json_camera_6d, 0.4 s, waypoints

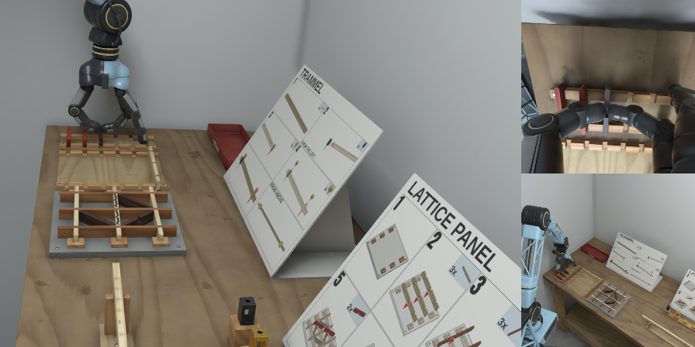R -376 -102 1610, -14 92 37, 96 4 27, 0, tips 0 -14 159, 30 95 176, 0 9 160, -30 95 176. Camera 569, 11 -92 -38
{"arm": {"position": [-0.376, -0.102, 1.610], "rotation": [-0.233, -0.395, 0.888, 0.963, 0.036, 0.269], "gripper": 0.000, "thumb": [0.000, -0.014, 0.159], "index": [0.030, 0.095, 0.176], "middle": [0.000, 0.009, 0.160], "ring": [-0.030, 0.095, 0.176]}}

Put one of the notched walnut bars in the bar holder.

{"arm": {"position": [-0.377, -0.100, 1.610], "rotation": [-0.233, -0.396, 0.888, 0.963, 0.035, 0.268], "gripper": 0.000, "thumb": [0.000, -0.015, 0.158], "index": [0.030, 0.095, 0.177], "middle": [0.000, 0.009, 0.160], "ring": [-0.030, 0.095, 0.176]}}
